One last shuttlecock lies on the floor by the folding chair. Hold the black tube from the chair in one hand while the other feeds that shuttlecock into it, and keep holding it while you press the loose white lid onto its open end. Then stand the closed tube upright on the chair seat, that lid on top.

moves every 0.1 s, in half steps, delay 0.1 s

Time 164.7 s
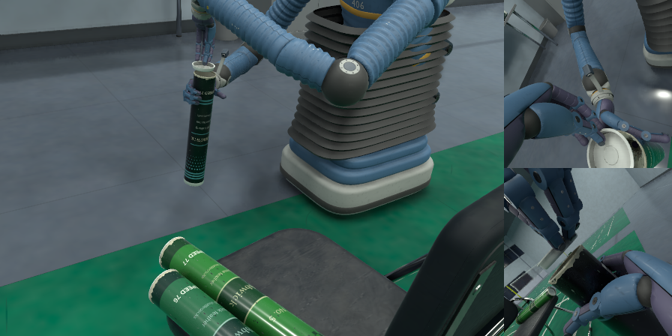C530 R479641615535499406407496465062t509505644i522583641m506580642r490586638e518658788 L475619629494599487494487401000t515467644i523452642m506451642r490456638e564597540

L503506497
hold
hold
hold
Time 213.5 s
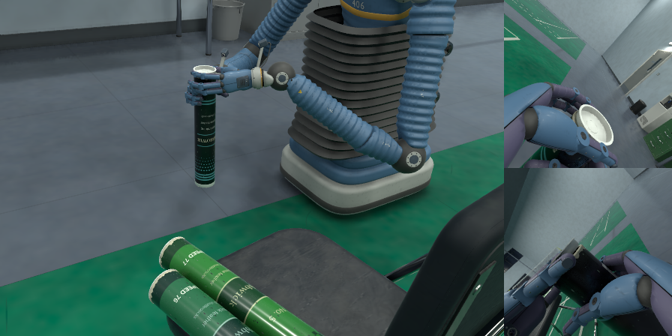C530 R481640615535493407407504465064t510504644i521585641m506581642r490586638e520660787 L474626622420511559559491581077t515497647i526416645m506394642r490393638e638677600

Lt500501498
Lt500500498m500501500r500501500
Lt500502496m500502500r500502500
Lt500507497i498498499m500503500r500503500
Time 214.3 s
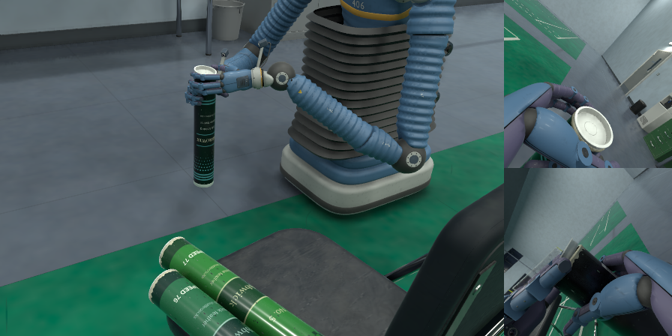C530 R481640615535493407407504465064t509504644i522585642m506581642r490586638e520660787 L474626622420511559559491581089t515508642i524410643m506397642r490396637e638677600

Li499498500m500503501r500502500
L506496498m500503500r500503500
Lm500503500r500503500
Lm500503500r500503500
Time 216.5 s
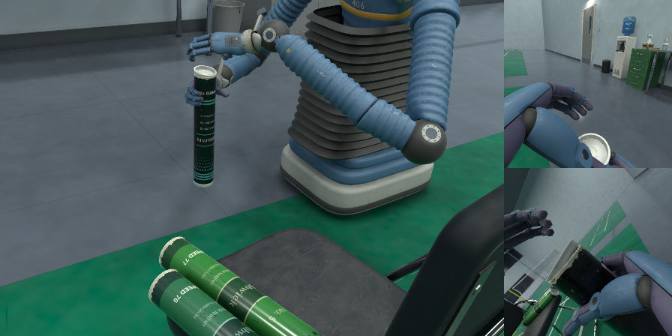C530 R481640615535493407407504465065t510503644i522585641m506581642r490587637e520660787 L478611620461565566592523531092t515512641i523405643m506405642r490404637e618630533

L506492500452538491500
L504492502457536492500
L498494501459534493500
L493498501461532494500
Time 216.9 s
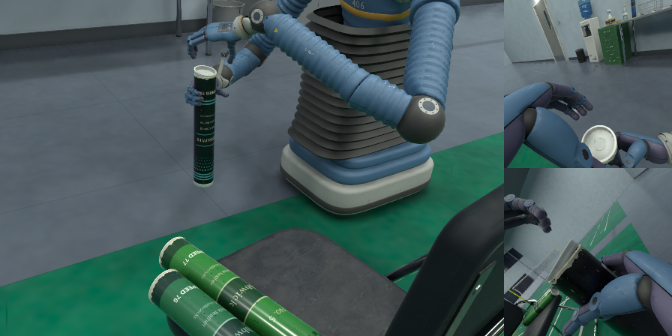C530 R481640615535493407407504465065t510503644i522585641m506581642r490587637e520660787 L480611619482586547597522498092t515512641i523405643m506405642r490404637e607611524

L487500500464528494500e441446495
L484502500465526493500e440452501
L484502500465526493500
L486502502466526495500
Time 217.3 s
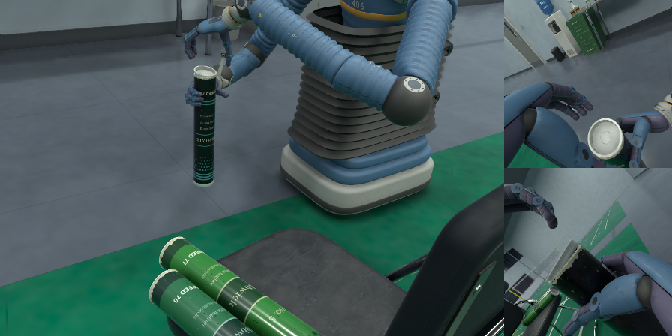C530 R481641615535493407407504465065t510503644i522585641m506581642r490587637e520661787 L478613617494597525595513472092t515512641i523405643m506405642r490404637e595599523

L487508500470524496500
L490512501476520497500
L494518500485512497500
L500522500492506499500
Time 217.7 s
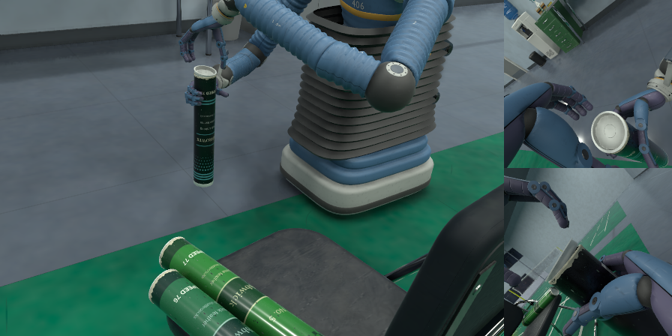C530 R481640615535493407407504465065t510503644i522585641m506581642r490587637e520660787 L476615616500600503589501454092t515512641i523405643m506405642r490404637e585592524

L503518500
R502496499 L503512500
L501504502500500500500
hold
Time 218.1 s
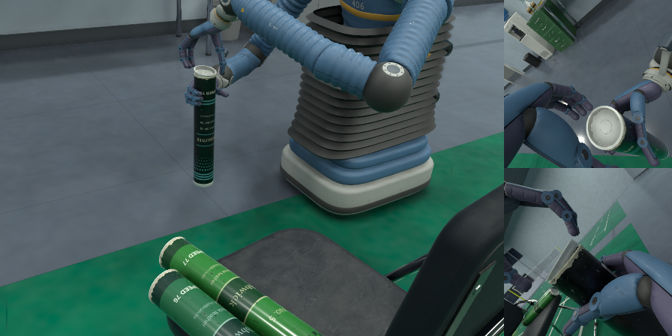C530 R481640615535493407407504465065t510503644i522585641m506581642r490587637e520660787 L476620616501600500587499451092t515512641i523405643m506405642r490404637e585593525

hold
hold
hold
L504498499
L506498498
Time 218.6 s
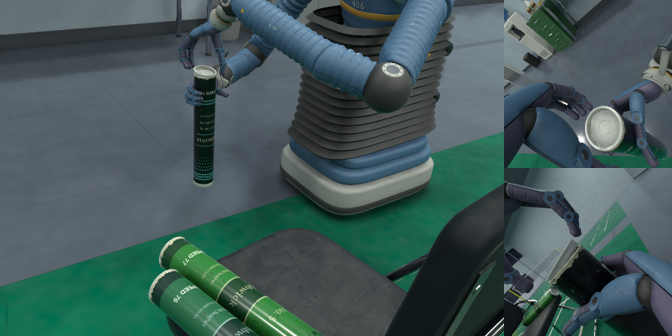C530 R481640615535493407407504465065t510503644i522585641m506581642r490587637e520660787 L476620616501600500587499451092t515512641i523405643m506405642r490404637e585594525

L506498498
L506498498
hold
Rm501498499r501499500 L504498499
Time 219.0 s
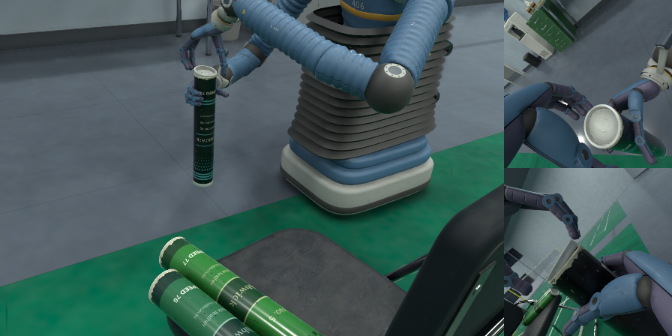C530 R481640614535493407407504465065t510503644i522585641m506581642r490587637e520660787 L477620615501600500587499451092t515512641i523405642m506405642r490404637e586594525

L503500500
hold
L502498499
hold
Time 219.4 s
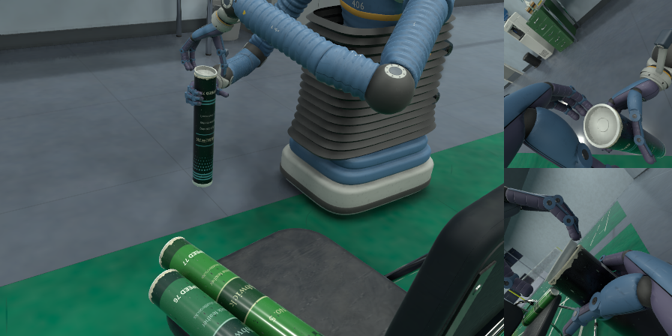C530 R481640614535493407407504465065t510503644i522585641m507581642r490587637e520660787 L477621615501600500587499451092t515512641i523404642m506405642r490404637e586594525

R501496502 Li500501499
hold
L498494501i500502500
L495492504
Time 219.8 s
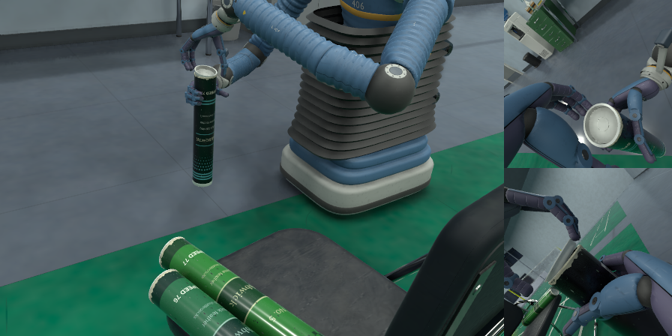C530 R481640615535493407407504465065t510503644i522585641m507581642r491587637e520660787 L477621615501600500587499451092t515512641i523405642m506405642r490404637e586594525

L497488503
L501484502i500499500
L507486499i500499500
Rt503509502 L509494498
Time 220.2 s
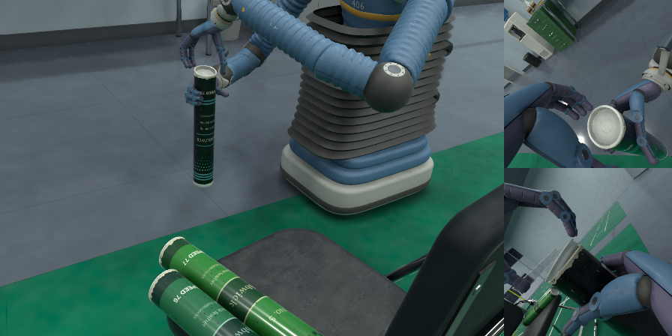C530 R481640615535493407407504465065t510503644i522585641m507581642r491587637e520660787 L476619615501600500587499451091t515512641i523406642m506405642r490404637e585593525

L507502496
L503504497
Rt500509501m499498499 L502504499
L503502500
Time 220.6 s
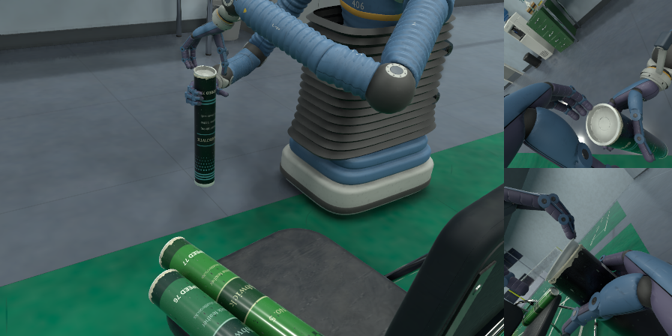C530 R481640615535493407407504465064t512504645i522585641m507581642r491586637e520660787 L477620615501600500587499451092t515512641i523405642m506405642r490404637e586593524

L503500500
hold
hold
L500492500
L501486502e497492500
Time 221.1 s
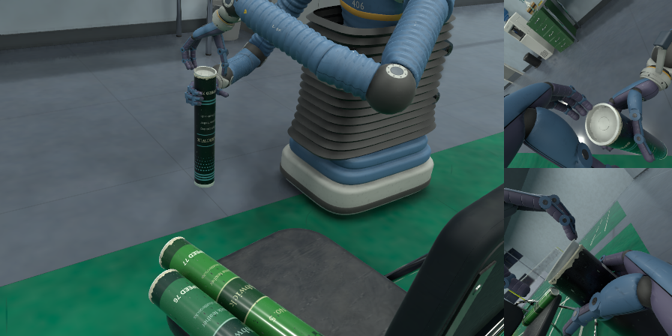C530 R481640615535493407407504465064t510504644i522585641m507581641r490587637e520660787 L477620615501600500587499451092t515512641i523405642m506405642r490404637e587594524

L498486507501500507500e502498499
L496490514503500513500
L496500517505500515500
L496496514503500513500
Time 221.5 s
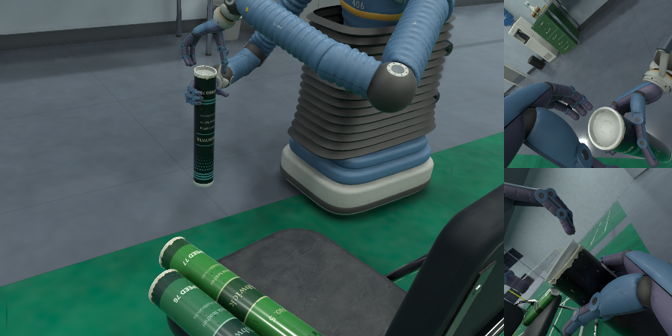C530 R481640615535493407407504465064t510504644i522585641m507581641r490587637e520660787 L477618617497600501587503451091t515512641i523405642m506405642r490404637e587594524

L499496508502500509500
hold
hold
hold
